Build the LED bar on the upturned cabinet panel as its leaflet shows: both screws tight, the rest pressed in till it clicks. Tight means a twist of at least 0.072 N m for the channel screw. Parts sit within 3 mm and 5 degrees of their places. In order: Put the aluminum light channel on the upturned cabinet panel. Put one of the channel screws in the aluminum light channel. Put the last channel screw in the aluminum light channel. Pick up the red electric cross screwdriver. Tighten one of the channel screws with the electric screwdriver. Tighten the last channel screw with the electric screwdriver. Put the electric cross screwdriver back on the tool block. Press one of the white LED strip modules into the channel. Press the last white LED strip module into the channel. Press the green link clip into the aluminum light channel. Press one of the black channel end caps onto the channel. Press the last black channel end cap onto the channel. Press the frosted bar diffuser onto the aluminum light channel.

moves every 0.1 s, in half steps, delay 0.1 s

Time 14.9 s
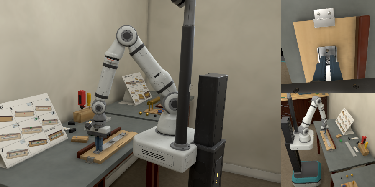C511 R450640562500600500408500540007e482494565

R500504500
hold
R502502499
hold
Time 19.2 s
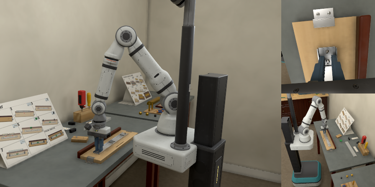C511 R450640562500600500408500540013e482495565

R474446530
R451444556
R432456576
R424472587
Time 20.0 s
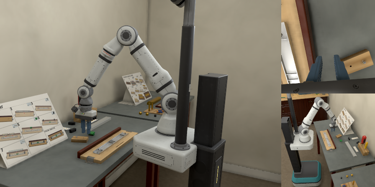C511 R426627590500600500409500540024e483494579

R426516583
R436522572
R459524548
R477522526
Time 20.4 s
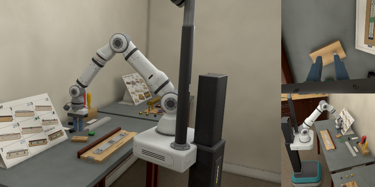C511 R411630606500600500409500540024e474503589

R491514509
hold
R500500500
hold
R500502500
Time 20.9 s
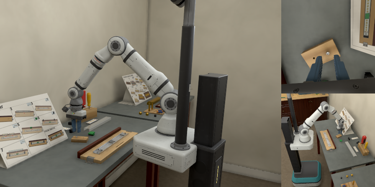C511 R410633609500600500408500540024e471507591

R502520499
R503538501
R503540501
R500530500
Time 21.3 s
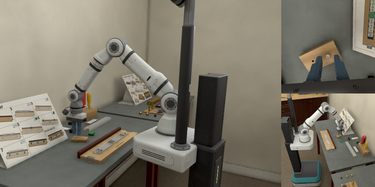C511 R410638609500600500408500540024e469509592

R500516500
hold
hold
R502498499500498500476
hold
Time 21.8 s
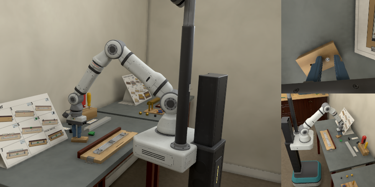C511 R410641609500600500408500540024e467511592

R500500500500500500500
hold
hold
hold
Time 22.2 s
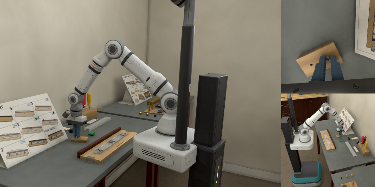C511 R410641609500600500408500540008e467511592

hold
hold
R503474501
R512450503
R550440512
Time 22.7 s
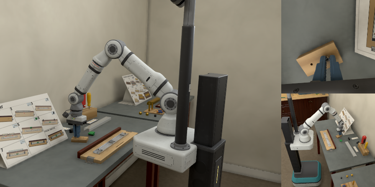C511 R410639609500600500408500540007e468510592

R590446522
R616460530
R626478534
R631492534
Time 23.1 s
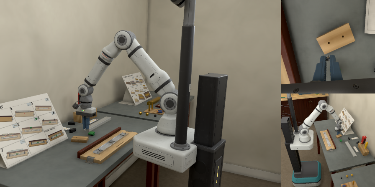C511 R426628613499600500408499540007e482498593

R631500534
R631506534
R631512534
R621520532
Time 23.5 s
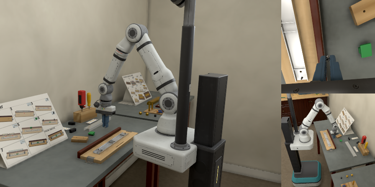C511 R454628620499600500408499540007e496489597

R606526528
R571528520
R540528510
R515518504
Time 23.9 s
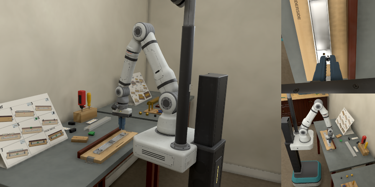C511 R476633625499600500408499540007e503488604

R505506502500500500500
hold
hold
R496514497
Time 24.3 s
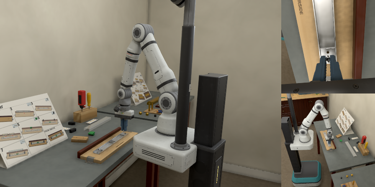C511 R478635626500600500408500540007e502489605

R496526495
R498526496
R500518500
R502510499
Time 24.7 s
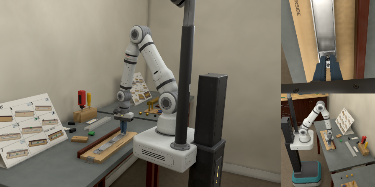C511 R477639625500600500408500540007e499492608

hold
R500500500
hold
hold
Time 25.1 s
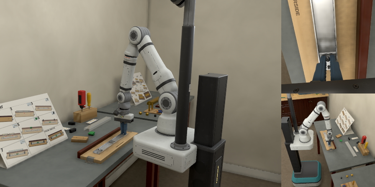C511 R478641625500600500408500540007e498493609

hold
R500502500
R500504500500500500510
R500502500500500500505
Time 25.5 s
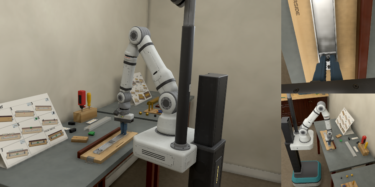C511 R478641625500600500408500540008e498493609

hold
R500500500
R500498500
R500486500
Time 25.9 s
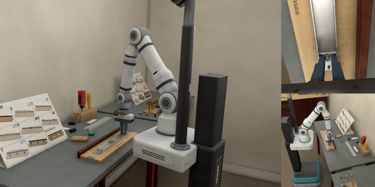C511 R478641625500600500408500540013e497493609

R500476500
R502480499
hold
hold
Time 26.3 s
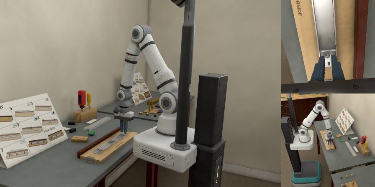C511 R478637625500600500408500540013e500490607

hold
hold
R500490500e498490501
R500476500e498476501
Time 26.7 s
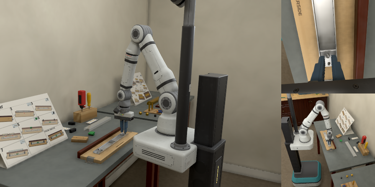C511 R478637625500600500408500540013e500490607

R500466500e498466501
R500470500e498470501
R500482500e498482501
hold
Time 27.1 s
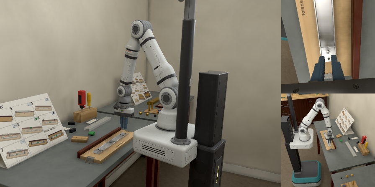C511 R478631625500600500408500540013e500484607

hold
hold
B499500497
B496500488
B491500476
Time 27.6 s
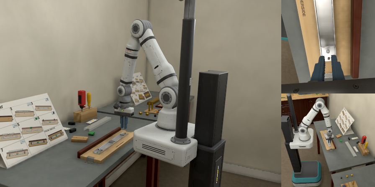C511 R478631625500600500408500540013e500484607

B487500461
B483500448
R501500502 B480500434
B476500421
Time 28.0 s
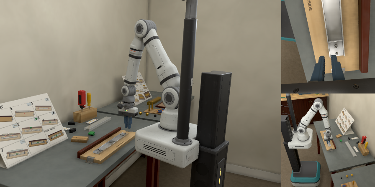C511 R485631626500600500411500545013e507484606

B474500409
R503500501500502500500 B472499398
B471500387
R501500502 B469501376
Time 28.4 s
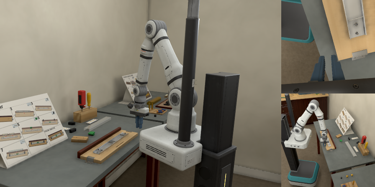C511 R504631629500600500419500559013e521484606

B469501371
B469499369
B470500366
B470501366
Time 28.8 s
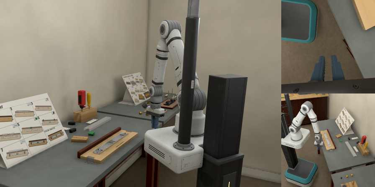C511 R528631629500600500434500575013e541484603

B474499372
B476498379
B477501389
B479501403
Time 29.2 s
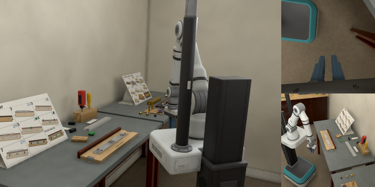C511 R555631626500600500453500588013e560484597

B484497422
B486497434
R498500501 B490498448
B495497464
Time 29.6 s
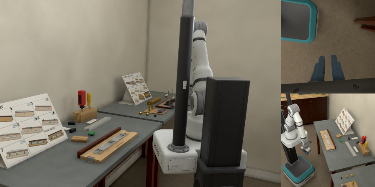C511 R571631622500600500467500595013e572484592

R499502503 B500496477
B507497483
R497500499500498500500 B515497486
R498500501 B522497490
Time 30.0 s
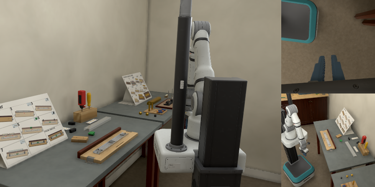C511 R577631622500600500474500596013e576484593

B528497493
B534497493
B539497493
B543498491
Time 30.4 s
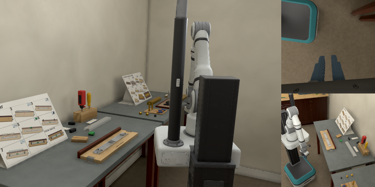C511 R581631634500600500478500598013e580484605

B546498488
B548498486
B548497484
B548497483
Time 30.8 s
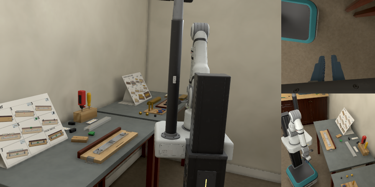C511 R586631654500600500482500598013e583484625

B546497485
B544497487
B540496489
B535496491
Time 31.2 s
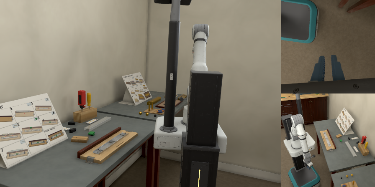C511 R593631673500600500488500599013e588484645

B529496496
B522495501
B515495504
B508495505
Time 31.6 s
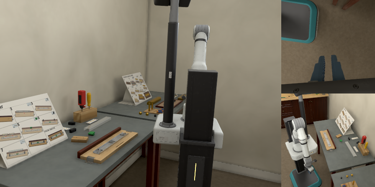C511 R599631686500600500493500600013e593484657

B503495508
B503495515
B506495526
B509495541
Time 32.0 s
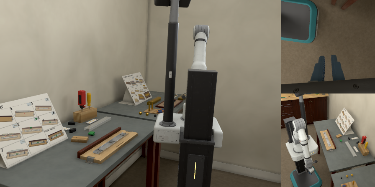C511 R599631689500600500492500600013e593484660

R499500503 B513496558
R498500501 B517497574
B521498590
R498500501 B523499603
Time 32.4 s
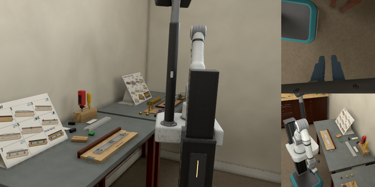C511 R592631695500600500485500599013e588484667

R498500501 B525501615
B527504624
R497500499 B529506628
B529508624
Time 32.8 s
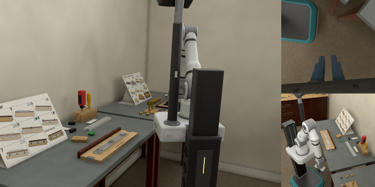C511 R573631706500600500466500594013e575484677

B529510620
B530514607
B527514592
B521512578
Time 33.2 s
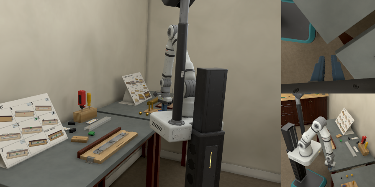C511 R543631712500600500440500580013e553484685

R510496498 B518517555
B515521536
R496502502 B512521530
B509522520
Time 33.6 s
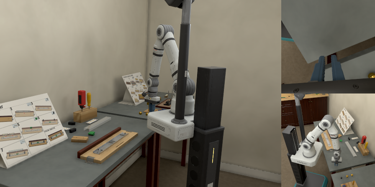C511 R522631712500600500425500567013e538484688

B504524506
hold
hold
hold
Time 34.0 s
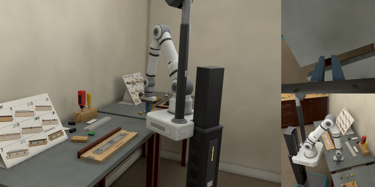C511 R518631713500600500423500563013e534484689

hold
R493480494500500500540 B500500500
R483458488500500500540
R458440480500498500540
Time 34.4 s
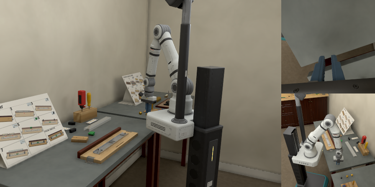C511 R517629713500600500423500563015e535483688

R432432472500496500540
R411434466500494500533
R400440470500494500500
R394446472500494500500
